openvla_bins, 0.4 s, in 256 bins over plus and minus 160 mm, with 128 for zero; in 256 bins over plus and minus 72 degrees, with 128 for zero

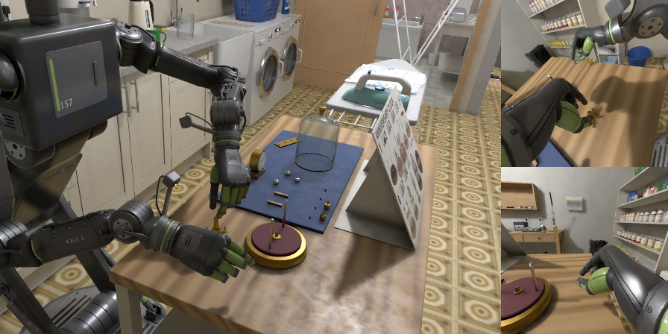R -11 177 768, 69 50 52, 62 -6 -78, 0, tips 15 37 124, 16 57 126, 6 44 75, -10 40 66, -21 39 59. L -77 95 933, -27 91 31, -45 -41 80, 14, tips 15 -27 124, 15 -67 125, 6 -44 74, -10 -40 66, -21 -39 59. Base. Camera 596, 6 -88 -47

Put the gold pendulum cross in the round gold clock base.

128 128 128 128 128 128 1 128 128 128 128 128 128 128 128 128 128 128 128 128 128 128 129 136 132 128 128 128 35 128 128 128 128 128 128 128 128 128 128 128 128 128 128 128 128 128 128
